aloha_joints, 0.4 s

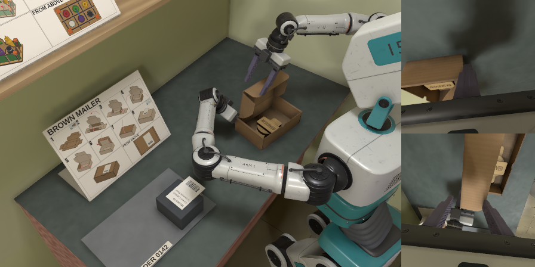R joints 124 9 -105 72 -54 75 -35, 510 52 237, 13 28 -95, -99 -6 -15, 73. L joints 84 41 -87 82 -68 64 -50, 550 100 49, 6 -57 -82, 99 10 0, 0. Torso joints 270. Base. Camera -247 830 1130, 56 -39 -74, -58 -82 0
[1.474, 0.714, -1.526, 1.431, -1.189, 1.114, -0.865, 0.00, 2.158, 0.151, -1.838, 1.254, -0.940, 1.302, -0.618, 0.57, 0.270, 0.000, 0.000, 0.000]

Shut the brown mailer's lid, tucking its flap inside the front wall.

[1.475, 0.714, -1.526, 1.430, -1.188, 1.115, -0.866, 0.00, 2.121, 0.166, -1.874, 1.334, -0.902, 1.273, -0.608, 0.57, 0.269, 0.000, 0.000, 0.000]
